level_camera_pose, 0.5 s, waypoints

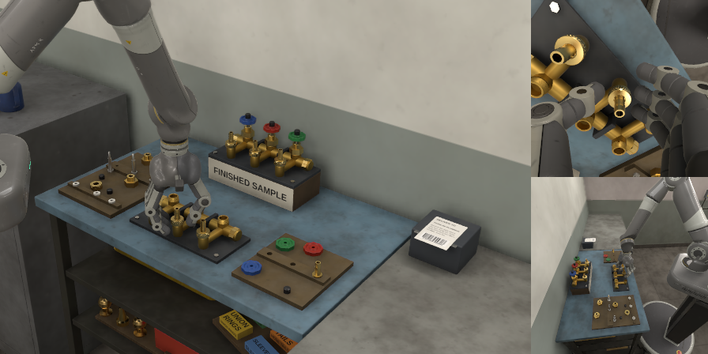R -183 859 1375, 0 100 0, -99 0 -15, 37, tips 0 -31 176, 30 29 178, 0 29 178, -30 29 178. Base. Camera 917, 1 48 88, 100 -2 0
R454715594500600500401500485037t500500500i500500500m500500500r500500500 B500500500

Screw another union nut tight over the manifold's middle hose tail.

R454715594500600500401500486021t500511500i500489500m500489500r500489500
